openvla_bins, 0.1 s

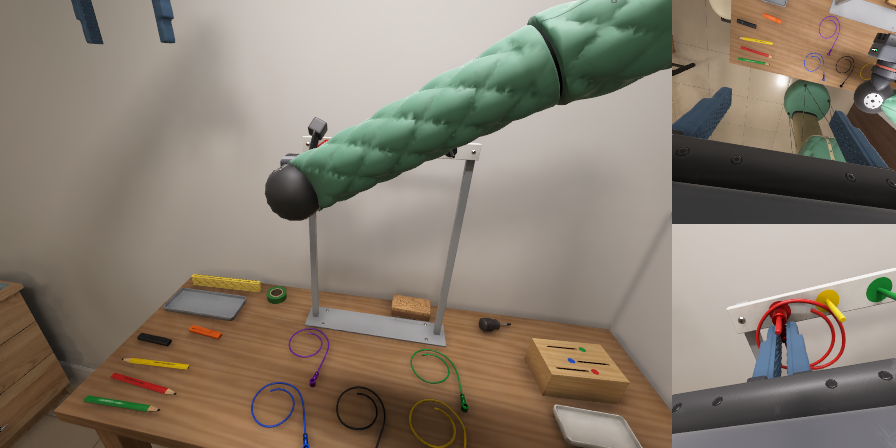R -21 -141 659, 20 -44 88, 98 9 -17, 8. L -294 -270 446, 0 89 45, 98 9 -18, 110. Camera 650, 0 -89 -45

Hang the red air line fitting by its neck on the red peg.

128 128 129 128 128 128 60 128 128 128 128 128 128 255
